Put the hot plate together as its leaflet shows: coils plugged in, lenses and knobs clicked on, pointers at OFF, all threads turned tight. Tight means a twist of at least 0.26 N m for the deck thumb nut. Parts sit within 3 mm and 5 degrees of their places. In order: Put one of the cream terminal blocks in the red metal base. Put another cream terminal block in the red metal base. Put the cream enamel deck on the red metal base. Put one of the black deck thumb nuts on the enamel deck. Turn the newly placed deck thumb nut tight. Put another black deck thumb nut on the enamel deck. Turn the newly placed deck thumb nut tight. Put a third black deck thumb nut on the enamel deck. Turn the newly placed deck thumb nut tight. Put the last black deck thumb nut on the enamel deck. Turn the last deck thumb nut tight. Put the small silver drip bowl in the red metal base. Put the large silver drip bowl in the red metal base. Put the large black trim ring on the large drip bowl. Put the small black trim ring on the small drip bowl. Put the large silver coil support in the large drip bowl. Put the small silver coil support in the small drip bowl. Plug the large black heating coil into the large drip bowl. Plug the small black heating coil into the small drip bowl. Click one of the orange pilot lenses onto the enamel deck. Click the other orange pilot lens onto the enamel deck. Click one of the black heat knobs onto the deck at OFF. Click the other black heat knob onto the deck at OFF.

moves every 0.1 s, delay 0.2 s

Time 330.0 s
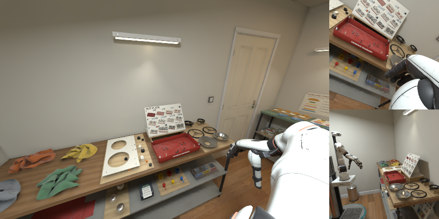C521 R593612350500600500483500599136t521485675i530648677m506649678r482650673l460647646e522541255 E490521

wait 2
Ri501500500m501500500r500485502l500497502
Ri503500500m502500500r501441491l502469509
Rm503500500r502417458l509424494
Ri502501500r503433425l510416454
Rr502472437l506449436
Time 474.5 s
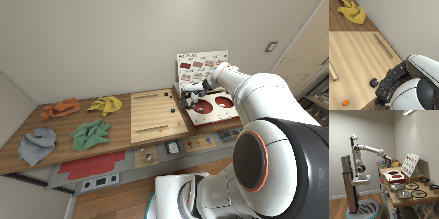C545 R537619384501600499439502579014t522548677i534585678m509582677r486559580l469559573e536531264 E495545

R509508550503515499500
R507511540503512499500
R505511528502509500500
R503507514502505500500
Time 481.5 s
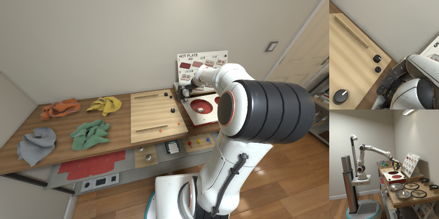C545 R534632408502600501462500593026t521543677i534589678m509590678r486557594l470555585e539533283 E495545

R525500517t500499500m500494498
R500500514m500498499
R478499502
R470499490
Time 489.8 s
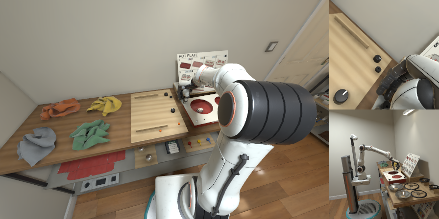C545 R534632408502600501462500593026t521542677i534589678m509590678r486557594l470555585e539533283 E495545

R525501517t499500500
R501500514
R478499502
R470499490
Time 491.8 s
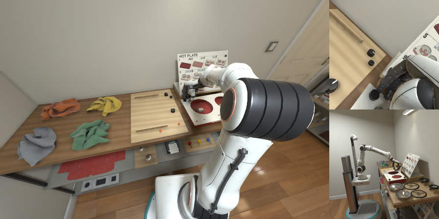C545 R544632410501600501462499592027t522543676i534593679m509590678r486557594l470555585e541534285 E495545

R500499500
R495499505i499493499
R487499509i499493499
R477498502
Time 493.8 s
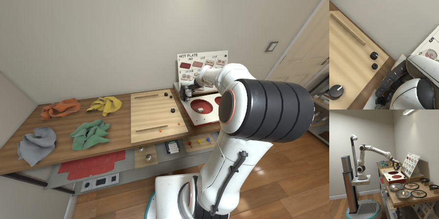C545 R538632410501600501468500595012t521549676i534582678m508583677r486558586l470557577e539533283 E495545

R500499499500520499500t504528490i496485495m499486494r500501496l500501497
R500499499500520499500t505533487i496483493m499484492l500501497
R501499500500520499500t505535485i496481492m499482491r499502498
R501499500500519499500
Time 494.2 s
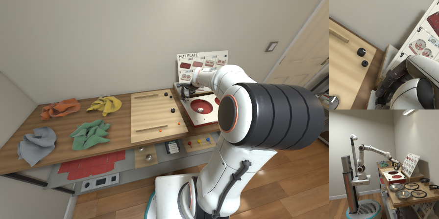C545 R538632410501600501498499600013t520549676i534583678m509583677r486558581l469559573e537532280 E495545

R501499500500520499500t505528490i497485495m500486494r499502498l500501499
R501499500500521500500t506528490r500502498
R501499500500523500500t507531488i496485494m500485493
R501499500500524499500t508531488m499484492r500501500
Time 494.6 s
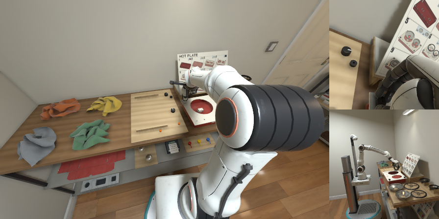C545 R538632410500600501528499596013t518548676i535581678m509584678r485561579l468560572e536532279 E495545

R501499500500525499500t509531488
R502499500500526499500t510531488
R502498500499526499500t512535486i496484493m499482491
R502499499499526500500t513537485i496483493m499481491l501499501
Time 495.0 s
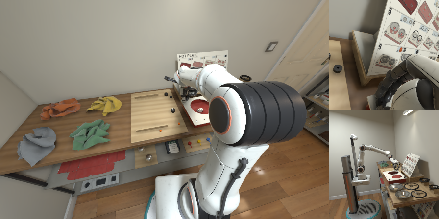C545 R537632411500600501561499580014t516548676i534581677m509584678r486561579l468560571e534533283 E495545

R502499499499522500500t514537485m498480490
R502498499499512499500t515537485
hold
Rt517537485
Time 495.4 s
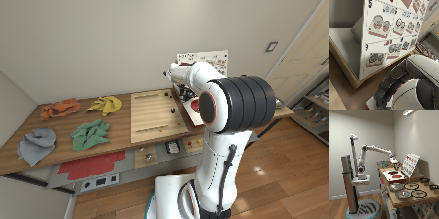C545 R538632411501600501581499559013t514548675i533580677m508585678r486561579l469559572e532535289 E495545

hold
Rt511523492i498490496m501489495
Rt502504499i500498499m500498499
Rt500499500i500501500m500501500
Rt500499500i499502500m499501500
R501499499t501499500i499502500m500502500
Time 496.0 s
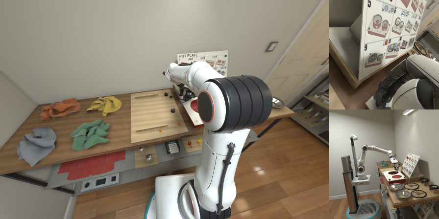C545 R538632411501600500581499558014t514546676i534581677m507584677r486561579l469559572e531535290 E495545

Rt501499500i500502500m500503500
Rt503494500i500509500m500508500r500498503l501498503
Rt506493500i500511500m501507500r500498505l500498505
Rt506495501i500508501m501505501r500496506l501497505
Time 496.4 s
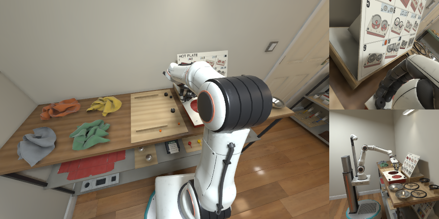C545 R538632411501600500581499558020t514544676i534584677m507587677r486561579l469559572e531535290 E495545

Rt504499501r500498508l501498507
Rm501501500r500500506l501500505
Rr500501505l500501504
Rr500500503l500500503
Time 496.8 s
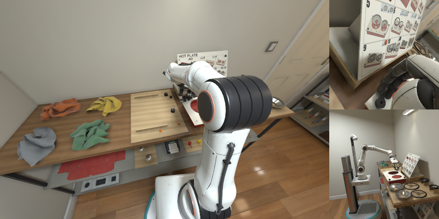C545 R538632411501600500581499558035t520538677i534594678m508593678r486557587l469556579e531535290 E495545

hold
Rr500499502
R501499499500496500500t500501500i500499500l501500501
R501499499500488500500
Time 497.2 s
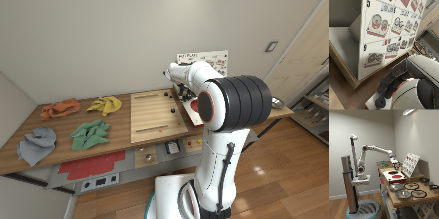C545 R538632411501600500581499558034t521538677i534594678m509594678r486557593l469556584e531535291 E495545

R501499498500479501500
R501499498500472501500
R502499498501470500500
R502499498501471500500
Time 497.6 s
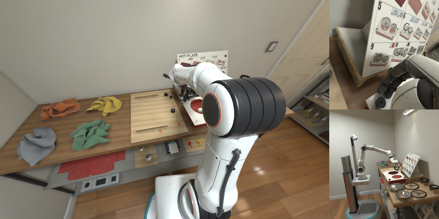C545 R538632411501600499566500575033t521539677i534593678m509594678r486557594l470556585e532534287 E495545

R501500498500473501500
R501500499501476501500
R502500499501479501500
R502500498501481501500
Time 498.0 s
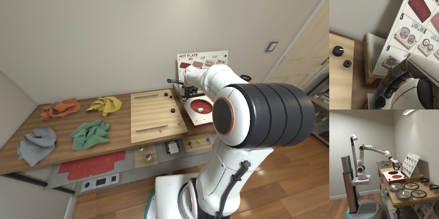C545 R538632410502600500524500597032t522540677i534593678m509594678r486557594l470556585e536533280 E495545

R501500499501481501500
R501500499500481501500
R501500499500481501500
R501499499501481501500
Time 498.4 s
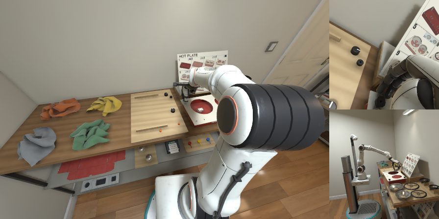C545 R538632410502600500495500600032t521540677i534593678m509594678r486557594l470556585e537533280 E495545

R501499499500480501500
R500499499500480501500t500503500i500497500m500498500
R500499500501487502500t500505500i500495500m500496500
Rt500505500i500495500m500496500
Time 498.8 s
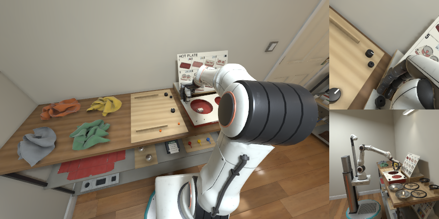C545 R538632410502600500466500594031t521540677i534592678m509593678r486557594l470556585e539533284 E495545

Rt500505500i500495500m500496500
R500499499500500500500t500504500i500495500m500496500
Rt500500499i500494500m500496500
Ri500499499m500495500
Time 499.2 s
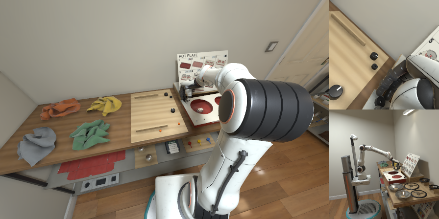C545 R538632410501600501462499593020t521546677i534586678m509588678r486557594l470556585e539534285 E495545

Ri499500499m500495500
Rt500499500m500495500
Rt500505499i499496499m500498499
Rt502521494i498489497m499491495r500501497l500500497
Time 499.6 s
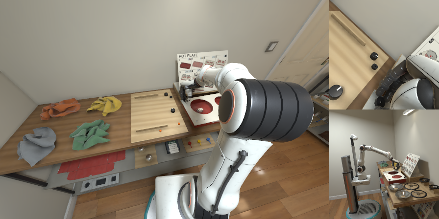C545 R538632410501600501462499592019t521544676i534586678m509583678r486557594l470556585e539534284 E495545

Rt504534488i497482494m499485492r500500496l501500496
Rt504534487i497482494m499484492r500500496
Rt504527491i498485495m499487494r500500496l501501496
R501499499500502500500t504531489i497483494m499485493r500500496
R501500499500510500500t505534486i496482493m499483492r500501496l501501497
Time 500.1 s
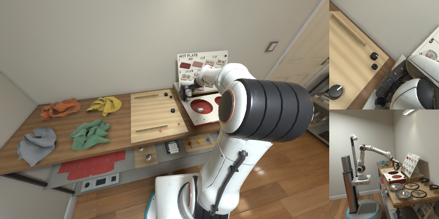C545 R538632410501600501462499592013t521548676i534583678m509582677r486557590l470556581e539534285 E495545

R500500499500518500500t505536485i496481492m499482491r500501496l500501497
R500500499500521500500t506532487i496483493m500484492r500501496l500501497
R501500499500521499500t507527490i497485494m500485493r499501496l500501497
R501500499500520499500t509529489i496485494m499483492r499501496l500501497
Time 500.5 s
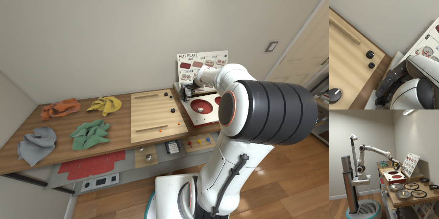C545 R538632410501600501475500597013t518548675i534583678m508583677r486558585l470557577e538533282 E495545

R501500499500520500500t511533487i496483493m498481491r499501497
R501500499500520500500t513536486i496482493m499479490r500502498l500501498
R501500500500520499500
R500500500500521499500t515535486i495482493m499481491r500502499
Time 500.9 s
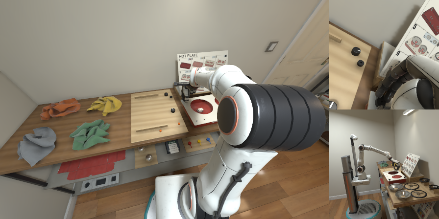C545 R538632410500600500509500600012t515549675i534582677m508582677r486559580l469559573e536532279 E495545

R500500500500523499500
R501500500500525499500t518535485m499480490
R502499500500526500500
R503499500500526500500t521535485
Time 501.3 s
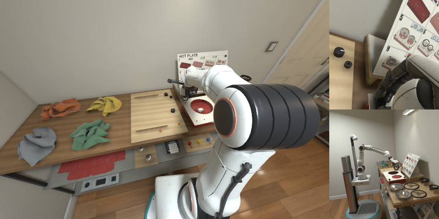C545 R537632410501600500540499592010t512550674i534579677m508583678r486561579l469560572e535533281 E495545

R503500500500526499500m498478489
R502501499500526499500t521533487m498477488
R501505499499522500500t506528488i498488495m498482491
R500506499498512500500t507529488i498488495m499482491l500500501
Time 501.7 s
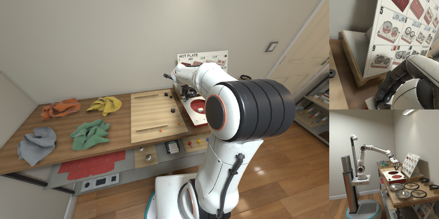C545 R538631411501600502571498570000t519557673i532575675m509581677r486561579l469560572e532534287 E495545

hold
Rt508530487
hold
Rt507527488i497491496m498483492r500500501
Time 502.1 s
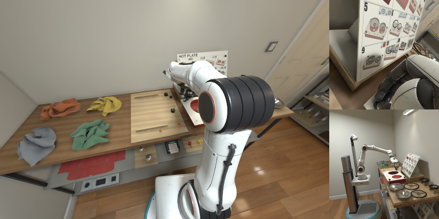C545 R538630411501600501581499559000t518557673i533573675m510581677r486561579l468560572e531535290 E495545

Rt506513495i499500499m499493495r500498505l501498503
Rt504493501i501513502m499507499l502496506
Rt504483504i501519503m500513501r500497510l501497510
Rt504479504i502521503m500514502r500499506
Rt505477505i500510502m500508502
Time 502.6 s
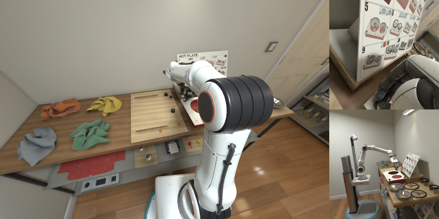C545 R538631411501600501581499558004t518556672i533580676m509584676r486559584l470556577e531535290 E495545

Rt505477504i500503500m500502500r500500503l501500502
Rt504480504i499499500
Rt499500500r500500503
Rt498507499r500500502
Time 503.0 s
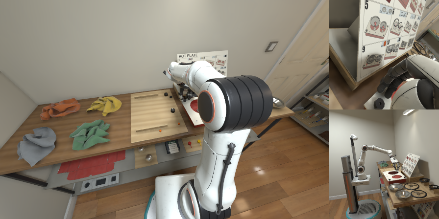C545 R538632411501600500581499558041t523532677i534595678m509595678r486558591l470556584e531535291 E495545

Rt498509499
hold
hold
R501499499500491500500
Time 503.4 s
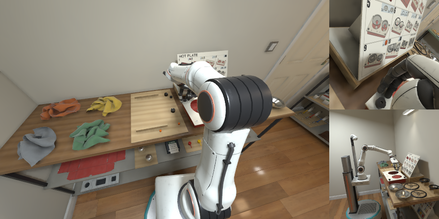C545 R538632411501600500581499559035t521538677i533594678m509594678r486557594l470556584e531535291 E495545

R501499499500480500500t500505499i500497500m500498500r500500499l500500499
R502499498500473500500t500501500i500499500m500499500r500499500l500500501
R502499498501470500500t500504499i500498499m500498499l500500499
R501500498501471501500t500498500i500501500m500500501r500500501l500500501
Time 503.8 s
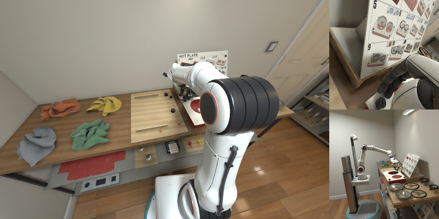C545 R538632411501600499568500573031t521541676i533593678m509593678r486557593l470556584e533534285 E495545

R501500498500472501500m500500501
R502500498500475501500
R502500498501478501500t499498501
R501500499501480501500t499498501m500501500
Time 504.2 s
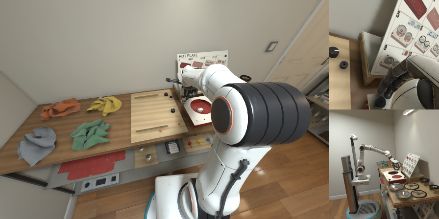C545 R538632411502600499531500595031t522541676i533593678m509593678r486557594l470556585e535533280 E495545

R501500499501481501500
R501501499501481501500
R502501499501481501500
R502501499500481501500
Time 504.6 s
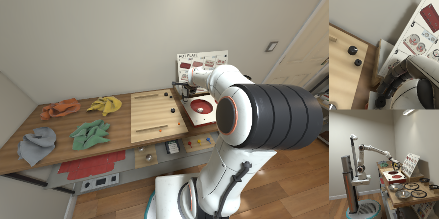C545 R538632410502600500501500600032t522540677i533593678m509593678r486557594l470556585e537533280 E495545

R501501499500480501500
R501501499501479501500t499501500i500499500m500498500
R501500500501485501500t499506500i500495500m500495500
R501500500501494501500m500495500
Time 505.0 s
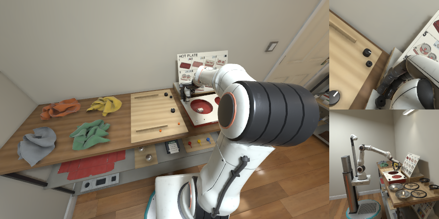C545 R538632410502600500471500596032t522539677i533593678m509593678r486557594l470556585e539533284 E495545

Rt500506500i500495500m500494500
Rt500506500i500495500m500495500
Rt500506500i500495500m500494500
Rt500501500i500499500m500494500
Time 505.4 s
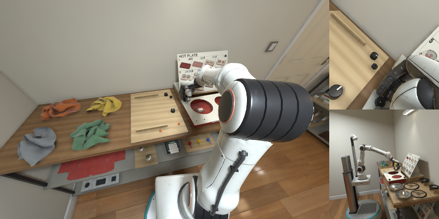C545 R538632410501600501462500593020t521545677i533587678m509586678r486557594l470556585e539534285 E495545

Rt500505498i500498499m500498499
Rt502521494i499490497m500492496r500500497l501500497
Rt504535487i497483494m499486492r500500496
Rt505542482i496480492m499482490r500500496l501501496
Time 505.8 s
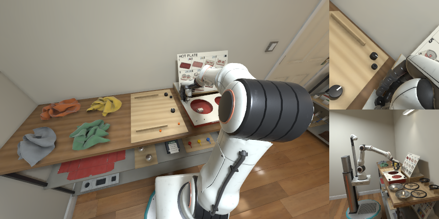C545 R539632410501600501462499593015t521547677i534585678m509583678r486557593l470556584e539534285 E495545

Rr500500496l501501496
Rm499482491r500500496
R500501500500507500500i496480493r500500496l500501497
R500501500500516500500r499501496l500501497
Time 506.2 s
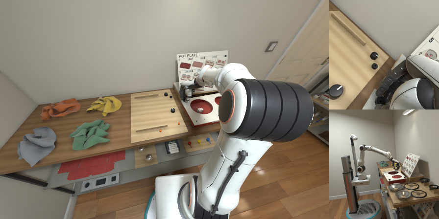C545 R539632410501600501462500593013t521549677i534584678m509582677r486557588l470557579e539534285 E495545

R500501499500521500500
R500501500500521500500t508541483m498481491r500501496l500501497
R500501500500520499500
R501501500500520499500t512541483m498479490r500501497l500501497
